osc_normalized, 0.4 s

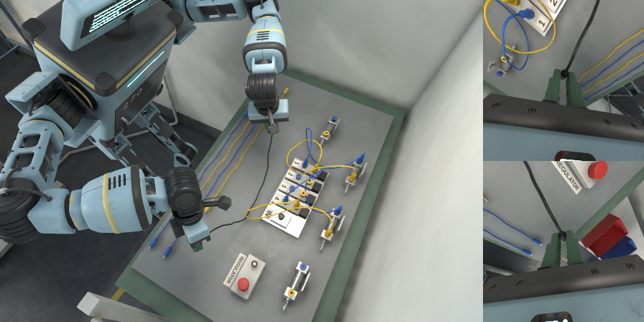R 548 -337 174, 15 -22 -96, 84 -49 24, 11. L 554 82 169, 13 18 -98, -89 -42 -19, 11. Base. Camera 765 -467 939, -27 44 -86, 87 49 -1

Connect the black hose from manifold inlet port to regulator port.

[0.175, 0.089, 0.005, 0.461, -0.290, -0.281, 0.99, 0.173, -0.372, 0.004, -0.481, -0.256, 0.258, 1.00, 0.000, 0.000, 0.000]
